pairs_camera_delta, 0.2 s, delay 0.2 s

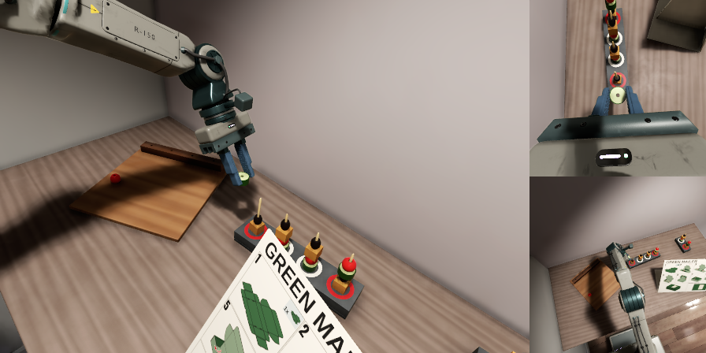R -46 -2 621, 32 90 30, -63 44 -64, 28. Base. Camera 547, 8 -79 -61

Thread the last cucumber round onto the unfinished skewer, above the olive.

position x=+13 y=+8 z=-2 rotation rx=-0.1 ry=+0.1 rz=-0.2 grip=-5 | base forward=+0 left=+0 turn_left=+0.0
